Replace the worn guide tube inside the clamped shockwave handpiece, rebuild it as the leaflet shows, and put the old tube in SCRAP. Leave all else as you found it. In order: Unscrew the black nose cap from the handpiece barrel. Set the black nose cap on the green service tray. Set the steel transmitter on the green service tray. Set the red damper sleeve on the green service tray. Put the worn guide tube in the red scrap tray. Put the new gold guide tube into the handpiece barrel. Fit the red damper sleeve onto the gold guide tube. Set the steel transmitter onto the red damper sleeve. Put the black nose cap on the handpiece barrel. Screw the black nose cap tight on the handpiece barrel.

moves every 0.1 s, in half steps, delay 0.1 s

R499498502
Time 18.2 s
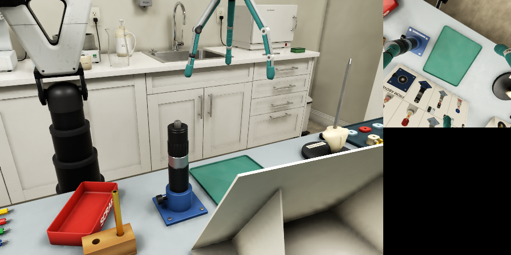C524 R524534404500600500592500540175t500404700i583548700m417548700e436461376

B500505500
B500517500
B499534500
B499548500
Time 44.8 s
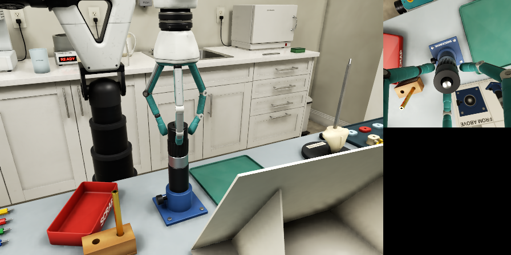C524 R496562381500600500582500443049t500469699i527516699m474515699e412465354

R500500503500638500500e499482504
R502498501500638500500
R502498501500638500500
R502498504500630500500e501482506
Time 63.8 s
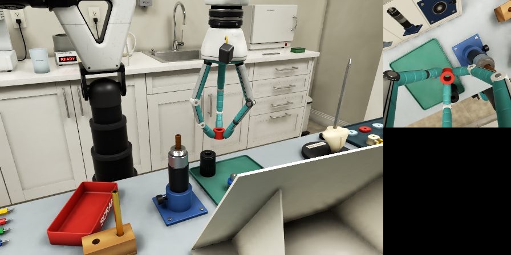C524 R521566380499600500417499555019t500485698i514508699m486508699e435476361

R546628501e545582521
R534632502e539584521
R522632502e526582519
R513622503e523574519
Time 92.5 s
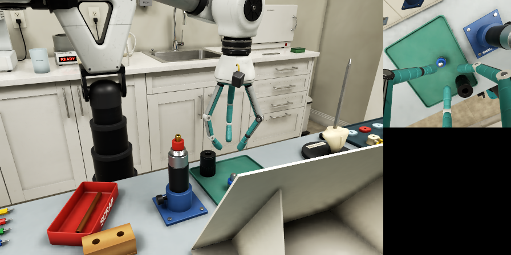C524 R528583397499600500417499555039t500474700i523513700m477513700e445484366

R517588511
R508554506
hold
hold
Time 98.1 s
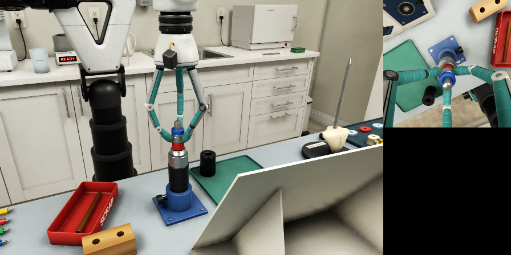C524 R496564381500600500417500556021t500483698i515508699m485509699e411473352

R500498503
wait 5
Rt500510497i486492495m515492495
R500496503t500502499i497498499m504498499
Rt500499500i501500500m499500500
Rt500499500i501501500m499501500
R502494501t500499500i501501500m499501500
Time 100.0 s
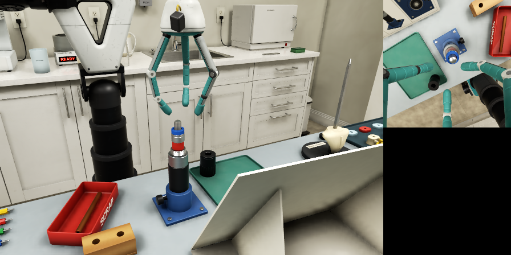C524 R503549393500600500417500556055t500466699i529517699m471517699e418464356

R554538605
R549566596
R541586582e575542528
R533602568
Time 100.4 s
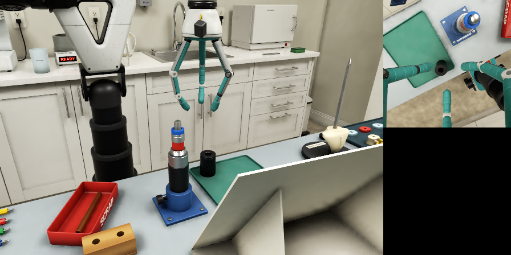C524 R510558407499600500417499556055t500466699i529517699m470517699e433468361

R526612554
R519618541
R515616530
R509600518
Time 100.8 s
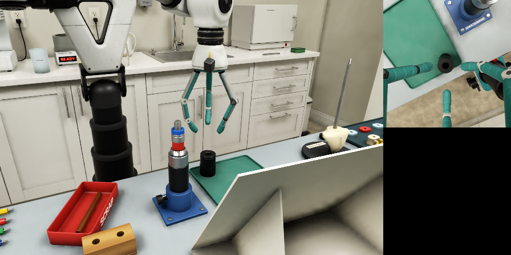C524 R514577414499600500417499556055t500466699i529517699m470517699e442479364

R504580511498498499500
R501548506
hold
R500506503
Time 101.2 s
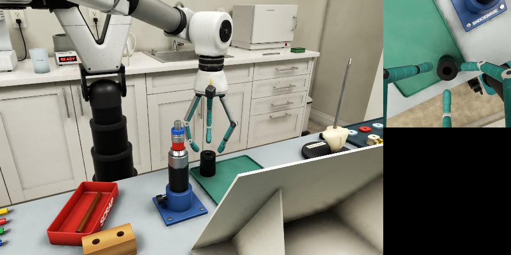C524 R514588415500600500416500555055t500466699i529517699m470517699e444486365

hold
hold
hold
R502522501e500508500
R500546500e503522503
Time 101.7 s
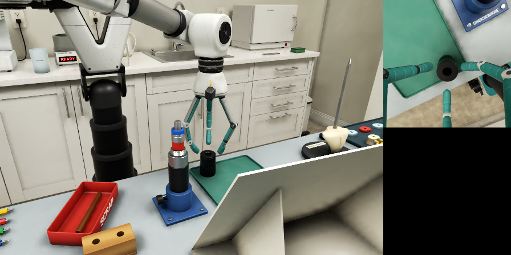C524 R514588415500600500416500555055t500466699i529517699m470517699e444486365

R499558502e509530505
R500552503
R500534503
hold
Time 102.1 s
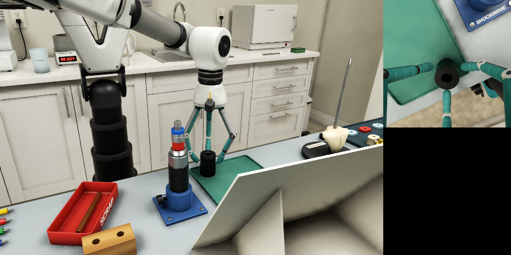C524 R514597415500600500416500555055t500466699i529517699m470517699e445491366

hold
hold
Rt500503500i498499500m502499500
R500498503500498500500t500508500i493496500m507496500
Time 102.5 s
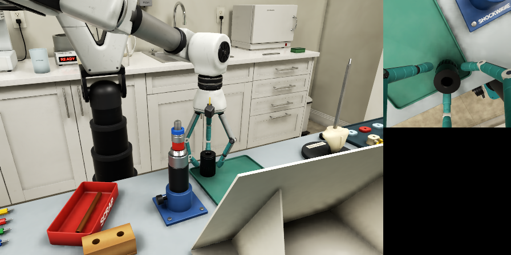C524 R514598415500600500416500555054t500467699i529517699m471517699e445491366

Rt500507500i495497500m505497500
R502498501500496500500t500509498i488493497m512493497
R502498501500496500500t500501500i499499500m501500500
R502498501500496500500i500500501m500500501
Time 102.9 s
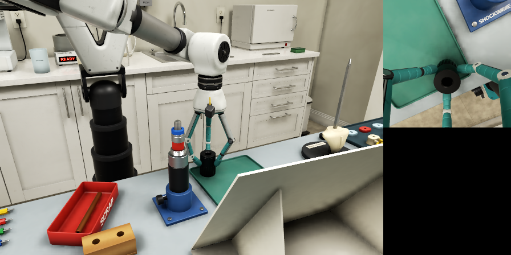C524 R514598415500600500415500553038t500474699i522513699m478513699e445491366

Rt500515496i482490494m518490494
R500494503500498500500t500530489i464479484m536479484
R500472503500496500500t500537485i455474476m545474477
R500444503500492500500
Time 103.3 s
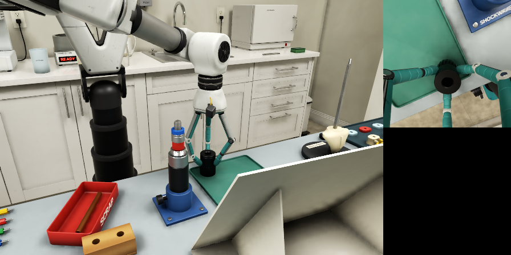C524 R514597415500600500415500552034t500478698i520513699m480513698e445490366

R499410502500486500500t500534487i455473477m544473477
R500386500500482500500i456472476
R498368496500478500500e479422494
R497364495499478502500e474418494
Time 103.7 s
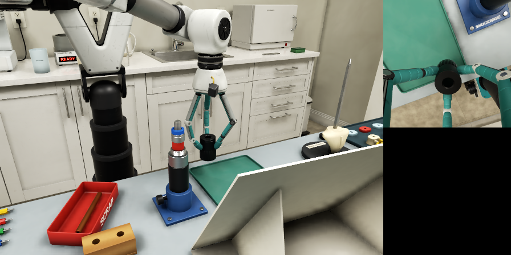C524 R514580415501600500410500544033t500478697i520513698m480513698e442481364

R493364492499478502500e471422495
R490366487499478502500e468430495
R489364478500478500500e461436491
R486366473500476500500e458440492
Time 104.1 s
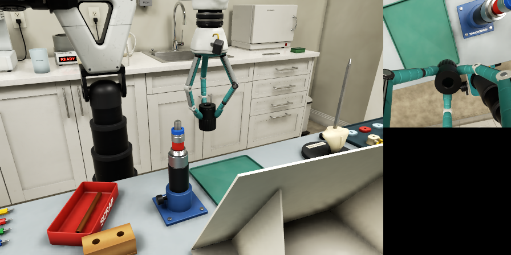C524 R513558412501600500405501532033t500478697i520513698m480513698e437468363

R481370466500476503500e454444491
R477374456500478503500e448444491
R470384442500478503500
R463396429500478500500
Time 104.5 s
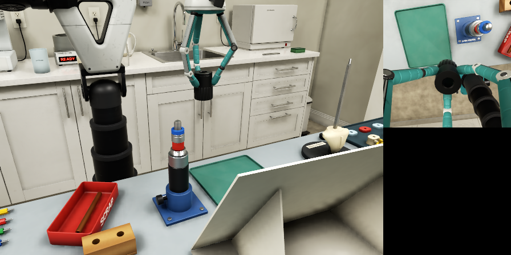C524 R509537405500600500402500519033t500478697i520513698m480513698e428458362

R454420414500478500500
R448450402499478502500
R448500402499478502500t500533487i455473476m545474476e424522467
R455548412499478502500e437542467
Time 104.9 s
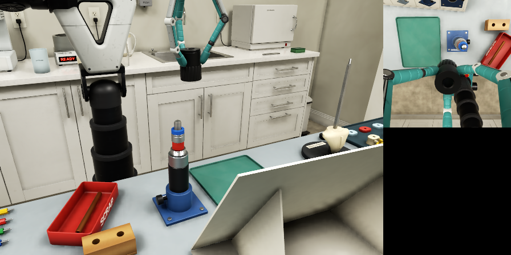C524 R501527389501600500400501506033t500478697i520513698m480513698e415458357

R469586439499482502500e457556470
R482604468499486502500e478560477
R493594489
R500574500
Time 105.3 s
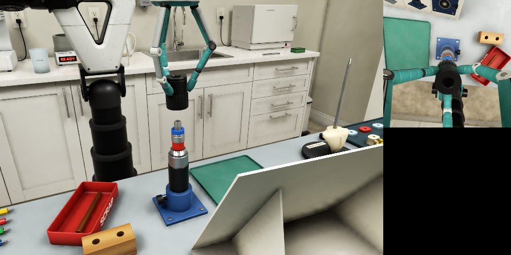C524 R496542381500600500400500497033t500478697i520513698m480513698e409467353

R502542504
R502520504
hold
hold
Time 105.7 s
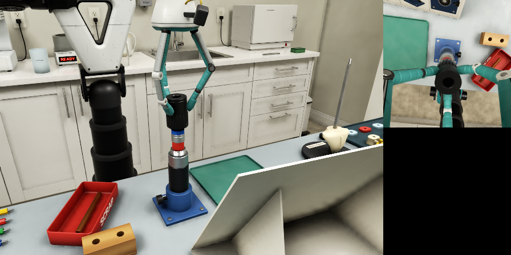C524 R496548381500600500400500497033t500478697i520513698m480513698e410470352

hold
R500522503
R500548503
R500566503
R502562504
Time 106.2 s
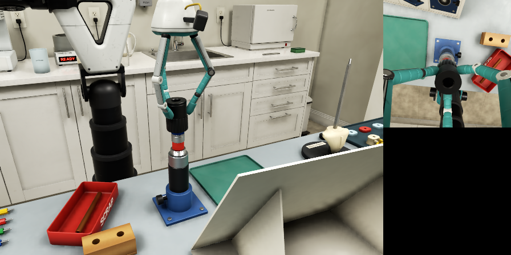C524 R496553381500600500400500497033t500478697i520513698m480513698e410474351

R502540504
R502520504
hold
R500500503
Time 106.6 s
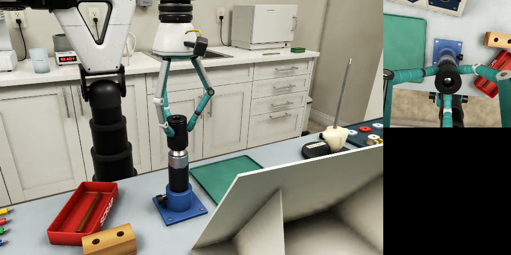C524 R496560381500600500400500497033t500478697i520513698m480513698e411477351

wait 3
R502500501
R502504501t500532488
R500508503
R500510503
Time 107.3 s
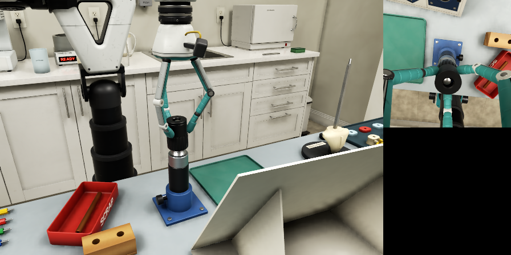C524 R496560381500600500400500497033t500478697i520513698m480513698e410477351

R500512503
R502512504
R502512504
Ri454474475
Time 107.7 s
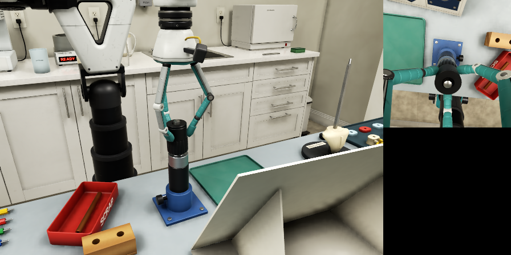C524 R496562381500600500400500497034t500478698i520512698m480512698e411479351

R500498503
hold
hold
hold
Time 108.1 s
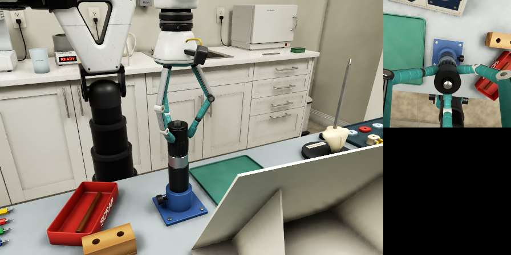C524 R496563381500600500400500497033t500477698i520512698m480512698e411479351

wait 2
R500498503500508500500
R499498502501546498500
R499498502501590498500
R499498502498624499500e496498499
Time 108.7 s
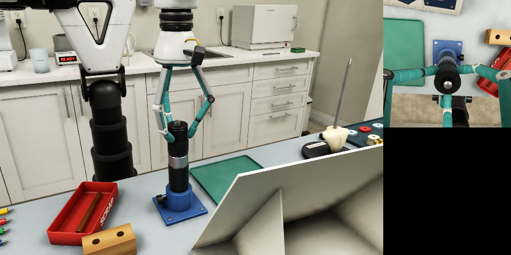C524 R496563381500600500402500518033t500477698i520512698m480512698e410479351

R500500503500638500500e497488500
R500500503500642500500
R500500503500644500500
R499500504500644500500
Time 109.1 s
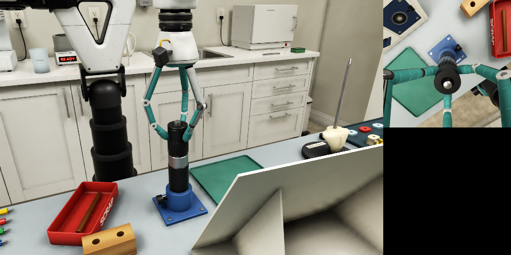C524 R496563381500600500445500583033t500477698i520512698m480512698e410477351

R500500503500644500500e500494500
R500500503500644500500
R500500503500644500500
R502500504500644500500e499488502
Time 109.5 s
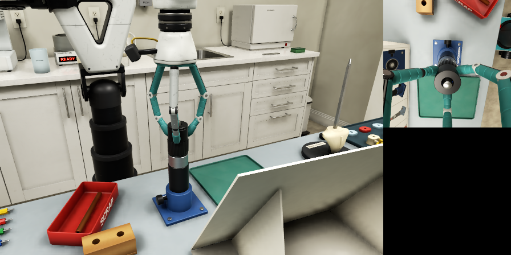C524 R496563381500600500534500594033t500477698i520512698m480512698e410476351

R502500504500644500500
R502500504499644502500
R502500504499644502500
R502500504500644500500e499488502
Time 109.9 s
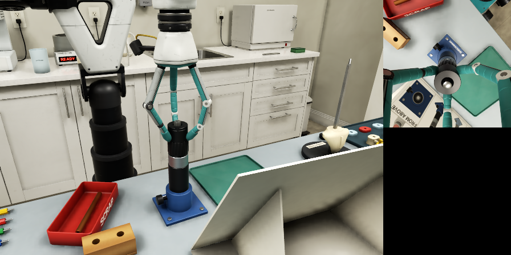C524 R496563381500600500588500547033t500477698i520512698m480512698e411474351

R500500503500644500500
R500500503500644500500
R502500501500644500500e500486503
R503500503500644500500
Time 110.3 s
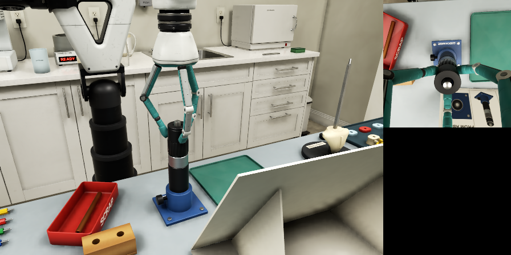C524 R496563381500600500590500457033t500477698i520512698m480513698e411472352

R502500501500642500500
R502500501500642500500
R502500501500644500500e502484504
R502500501500644500500
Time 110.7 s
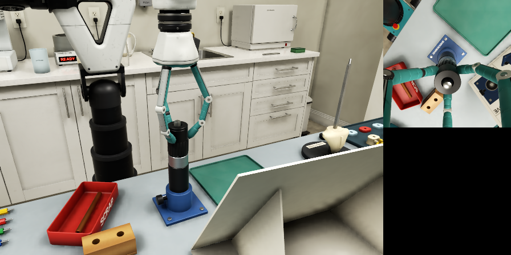C524 R496563381500600500539500408033t500477698i520512698m480512698e411470352

R502500501500636500500
R502500501500598500500t500533488i453476475m544473476
hold
hold
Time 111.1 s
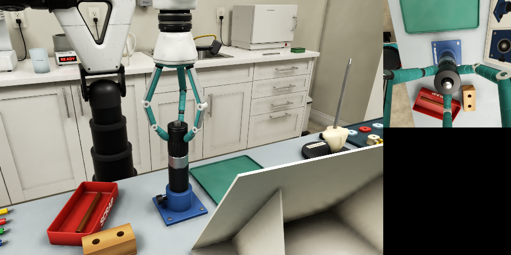C524 R496563381500600500478500402033t500477698i520513698m479512698e412468353

R499500502500504500500
hold
hold
R500500503500496500500t500517495i475486491m524486491
R500500503500492500500t500501500i500500501m500500501
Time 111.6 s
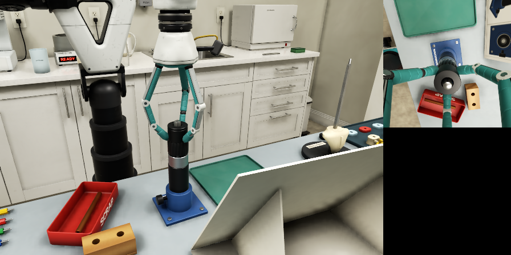C524 R496563381500600500476500403034t500477698i520513698m479512698e412468353

R500500503500488500500t500499500i501500500m499500500
R500500503500478500500t500499500i501501500m499501500
R500500503500446500500t500499499i501500499m499501499
R500498503499408502500t500498500i501501500m499501500e495510496
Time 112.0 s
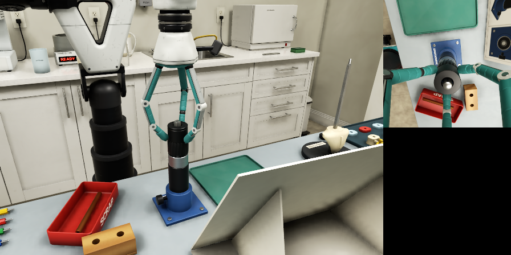C524 R496563381500600500484500401039t500475698i522514699m477513699e411468353

R500498503499380502500t500498500i502501500m499501500
R502498501499368502500m499501500e495510496
R502498501500366500500i502500500
R502498501500366500500t500498501i502500501m498501501
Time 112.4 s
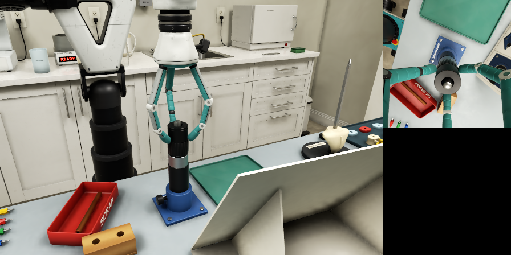C524 R496563381500600500557500418043t500472698i524515699m475514698e411470352

R500498503500366500500t500497501i502500501m498501501e495514496
R500496503499366502500i502500500
R500498503499366502500t500498501i501500500m499501500
R502498504499366502500e500514497
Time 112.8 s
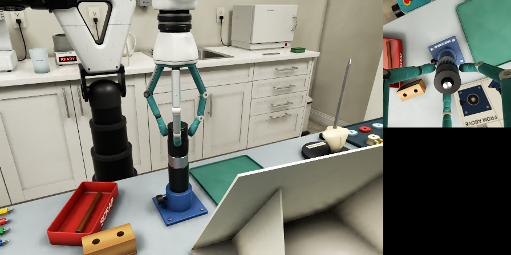C524 R496563381500600500596500472048t500470699i526515699m474515699e411473352

R500498503500368500500
R502496501500368500500
R502498501500366500500e497512497
R502498504500366500500
